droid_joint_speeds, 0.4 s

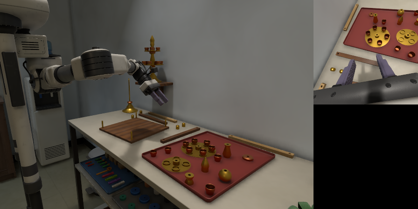R joints 82 101 -88 126 57 -99 -73, 677 -262 189, 31 -63 -71, -90 -44 0, 52. Torso joints 602. Base. Camera 58 -953 387, 63 75 -22, 77 -64 -1

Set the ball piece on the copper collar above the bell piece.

[0.26, -0.05, -0.12, -0.46, -0.08, 0.07, -0.08, 0.53, 0.001, 0.000, 0.000, 0.000]
